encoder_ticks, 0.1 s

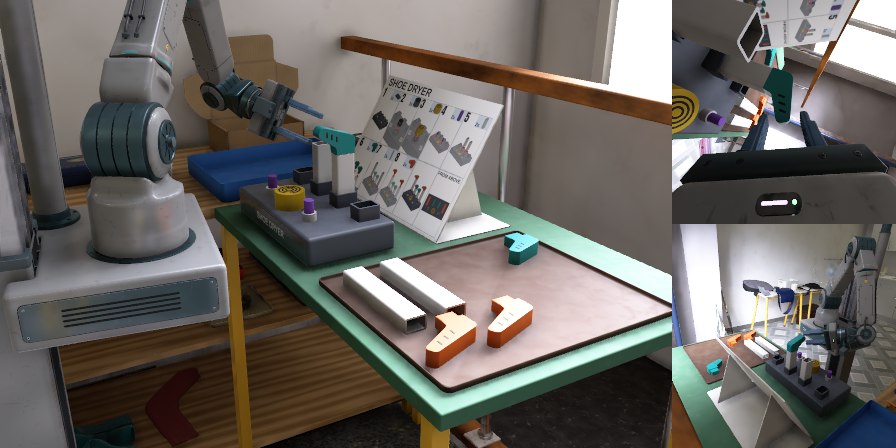R joints -64 38 0 112 -64 86 -141, 413 264 228, 65 -71 -26, 45 9 89, 45. Torso joints 549. Base. Camera 37 -1063 560, 28 89 -36, 95 -31 -2
1318,2483,2043,3327,1318,3030,448,45,549,0,0,2048

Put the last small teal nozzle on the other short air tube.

1341,2441,2038,3394,1309,3002,457,45,549,0,0,2048
